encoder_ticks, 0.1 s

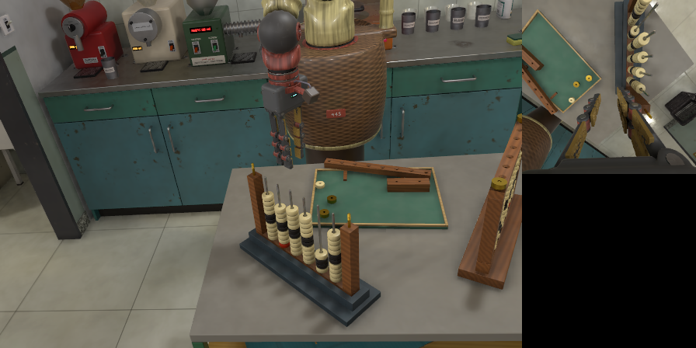R joints 12 28 23 85 0 43 123, 644 -129 240, 0 0 -100, 70 -71 0, 35. Torso joints 417. Base. Camera 1549 -79 781, -83 -12 -54, -6 99 -12
2185,2369,2312,3018,2048,2536,3451,35,417,0,0,2048

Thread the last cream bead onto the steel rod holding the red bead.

2182,2342,2352,3078,2053,2470,3455,34,417,0,0,2048
